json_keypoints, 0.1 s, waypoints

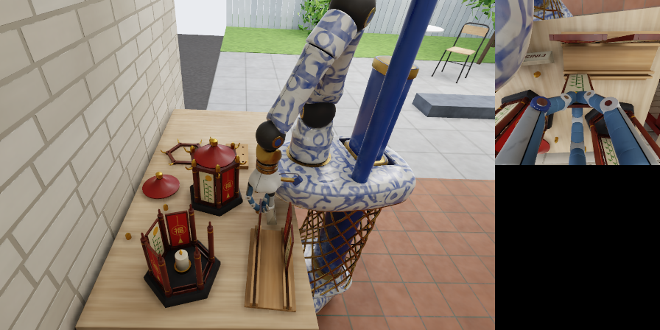R 269 198 161, 1 -1 -100, 70 72 0, 3, tips 0 -9 146, 6 1 146, -11 6 147. Base. Camera 439 778 765, -16 -79 -60, -98 17 4
{"arm": {"points": [268.5, 199.7, 280.7, 261.5, 190.3, 160.7, 277.2, 206.5, 160.7], "thumb": [0.0, -9.2, 145.8], "index": [6.3, 1.2, 145.6], "middle": [-10.8, 5.9, 147.1]}, "base": [0.0, 0.0, 0.000]}

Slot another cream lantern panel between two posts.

{"arm": {"points": [269.0, 198.5, 306.6, 262.3, 191.1, 186.6, 276.2, 205.4, 186.6], "thumb": [0.0, -1.1, 141.8], "index": [-5.7, -2.8, 138.6], "middle": [5.2, -3.3, 137.6]}, "base": [0.3, -0.7, 0.000]}
